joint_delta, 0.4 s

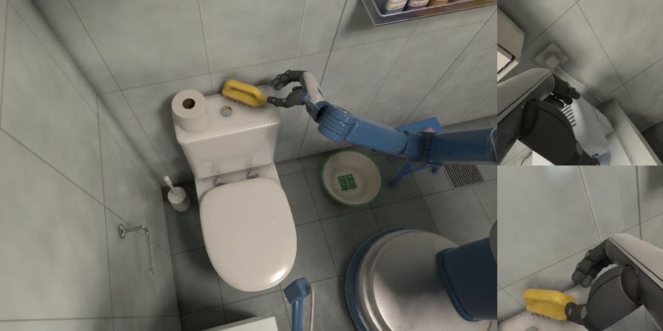R joints -5 23 24 126 -28 -93 116, 535 -724 903, 67 -46 -59, -56 -83 0, 41, tips 22 36 176, 34 98 178, 9 98 178, -14 57 94, -30 55 85. L joints 99 17 -68 81 62 -97 57, 834 -10 1252, 0 0 -100, -100 0 0, 136, tips 22 15 175, 30 -149 177, 6 -149 178, -18 -150 173, -40 -147 146. Torso joints 328. Camera 772 -90 1849, -9 -39 -92, -97 23 0

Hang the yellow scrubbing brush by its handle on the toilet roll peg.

R519501494450496531512501t500500500m500500500l500500499
